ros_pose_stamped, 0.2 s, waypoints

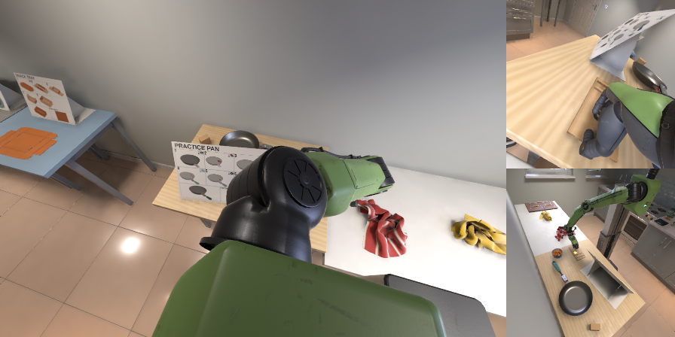R -139 -477 11, 0 7 -100, 100 3 1, 21, tips 16 23 106, 16 74 110, 7 43 74, -10 40 66. Base. Head -74 56. Camera 69 -70 803, 15 -54 -83, -96 -27 0
pose: {position: {x: -0.1386, y: -0.4766, z: 0.0114}, orientation: {x: -0.694, y: -0.719, z: -0.027, w: 0.024}}
gripper: {position: 0.0209}
thumb: {thumb_x: 0.0165, thumb_y: 0.0226, thumb_z: 0.1062}
index: {index_x: 0.0161, index_y: 0.0735, index_z: 0.1099}
middle: {middle_x: 0.0066, middle_y: 0.0435, middle_z: 0.0738}
ring: {ring_x: -0.0099, ring_y: 0.0404, ring_z: 0.0662}
base: {forward: 0.0000, left: 0.0000, turn_left: 0.000}
head: {pan: -1.300, tilt: 0.970}

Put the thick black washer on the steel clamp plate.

pose: {position: {x: -0.1197, y: -0.4775, z: 0.0254}, orientation: {x: -0.682, y: -0.729, z: -0.042, w: 0.040}}
gripper: {position: 0.0201}
thumb: {thumb_x: 0.0167, thumb_y: 0.0221, thumb_z: 0.1067}
index: {index_x: 0.0161, index_y: 0.0720, index_z: 0.1078}
middle: {middle_x: 0.0066, middle_y: 0.0435, middle_z: 0.0739}
ring: {ring_x: -0.0099, ring_y: 0.0404, ring_z: 0.0659}
base: {forward: -0.0003, left: 0.0000, turn_left: 0.000}
